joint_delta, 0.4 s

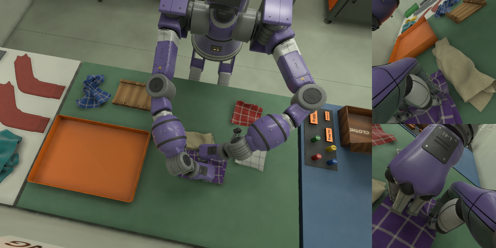R joints 103 3 -74 35 103 -70 -70, 615 42 54, 0 0 -100, -6 100 0, 0, tips 16 38 125, 21 52 126, 4 52 126, -13 47 122. L joints 114 34 -103 85 115 -44 -48, 534 38 54, 1 -1 -100, -9 100 -1, 1, tips 15 -36 125, 22 -51 126, 4 -51 126, -13 -48 122. Torso joints 399. Base. Camera 777 -23 971, -37 -5 -93, -19 98 2

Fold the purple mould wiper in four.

R506507503516498494513500t500510497i499493497m500497498r501501500 L509505505508500491509499t501486495i499508497m500504498r500500499 B500500500
